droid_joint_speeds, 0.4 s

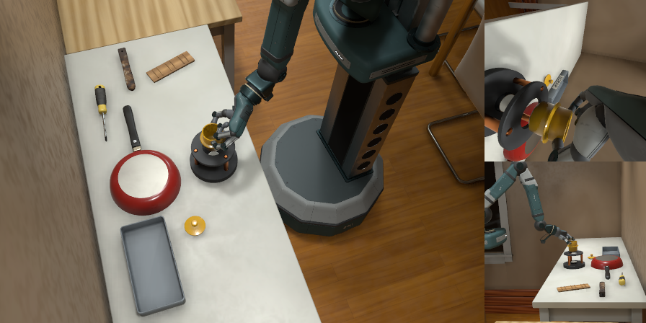R joints -21 37 133 -53 -68, 562 164 153, 77 -31 -56, 36 93 -1, 32, tips 15 15 110, 15 78 110, 6 45 63. Torso joints 755. Base. Camera 793 875 1293, -21 -46 -87, -92 39 2

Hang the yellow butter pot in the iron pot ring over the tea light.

[0.00, 0.05, 0.00, -0.07, 0.00, 0.83, 0.000, 0.000, 0.000, 0.000, 0.000, 0.000, 0.000, 0.000, 0.000, 0.000, 0.000, 0.000, 0.000]
